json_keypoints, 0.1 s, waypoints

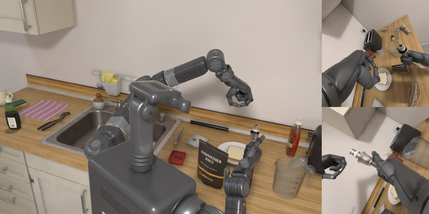R 517 -41 242, 55 80 26, 81 -58 6, 0, tips 64 97 78, 23 43 57, 5 43 52, -12 41 46, -28 38 49. L 544 19 359, 5 -1 -100, -73 69 -5, 2, tips 18 -34 106, 18 -60 108, 7 -43 71, -10 -40 63, -21 -39 57. Base. Camera -418 -475 865, 64 62 -45, 70 -71 2
{"right": {"points": [451.9, -136.8, 211.5, 509.3, -35.4, 241.6, 525.6, -47.0, 242.9], "thumb": [63.8, 96.6, 78.3], "index": [22.8, 43.2, 57.1], "middle": [5.5, 42.6, 51.6], "ring": [-12.1, 41.4, 46.3], "little": [-28.2, 38.4, 49.0]}, "left": {"points": [537.9, 20.6, 478.6, 536.1, 26.8, 358.2, 552.3, 11.4, 359.3], "thumb": [17.6, -34.4, 106.2], "index": [18.1, -59.9, 107.7], "middle": [6.8, -43.5, 71.3], "ring": [-9.5, -40.2, 63.3], "little": [-21.3, -39.3, 57.2]}, "base": [0.0, 0.0, 0.000]}

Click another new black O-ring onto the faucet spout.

{"right": {"points": [450.9, -136.1, 212.4, 509.3, -35.1, 242.2, 525.5, -46.8, 243.4], "thumb": [64.5, 95.4, 79.5], "index": [22.9, 44.9, 55.8], "middle": [5.2, 45.5, 52.2], "ring": [-12.1, 43.4, 45.7], "little": [-28.4, 39.8, 48.2]}, "left": {"points": [515.8, -27.7, 488.5, 516.1, -21.7, 368.2, 529.3, -38.9, 369.3], "thumb": [17.6, -34.8, 106.0], "index": [18.5, -60.8, 106.8], "middle": [6.6, -43.6, 71.3], "ring": [-9.6, -40.3, 64.1], "little": [-21.1, -39.3, 57.1]}, "base": [0.1, 0.0, 0.000]}
